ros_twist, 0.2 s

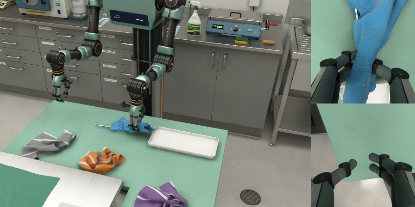R 481 -229 937, 0 0 -100, 100 0 0, 22, tips 0 -21 145, 12 19 146, -12 19 147. L 497 223 890, 0 -1 -100, -100 3 0, 2, tips 0 10 142, 12 -11 146, -12 -7 145. Base. Camera 1655 821 1884, -77 -33 -55, -40 92 1

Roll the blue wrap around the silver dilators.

right_twist: {linear: {x: 0.000, y: 0.000, z: 0.000}, angular: {x: 0.00, y: 0.00, z: 0.00}}
right_gripper: {position: 0.022}
right_thumb: {thumb_x: 0.000, thumb_y: 0.000, thumb_z: 0.000}
right_index: {index_x: 0.000, index_y: 0.000, index_z: 0.000}
right_middle: {middle_x: 0.000, middle_y: 0.000, middle_z: 0.000}
left_twist: {linear: {x: 0.000, y: 0.000, z: -0.010}, angular: {x: 0.00, y: 0.00, z: 0.00}}
left_gripper: {position: 0.000}
left_thumb: {thumb_x: 0.000, thumb_y: 0.000, thumb_z: 0.000}
left_index: {index_x: 0.000, index_y: 0.000, index_z: 0.000}
left_middle: {middle_x: 0.000, middle_y: 0.000, middle_z: 0.000}
cmd_vel: {linear: {x: 0.000, y: 0.000}, angular: {z: 0.00}}
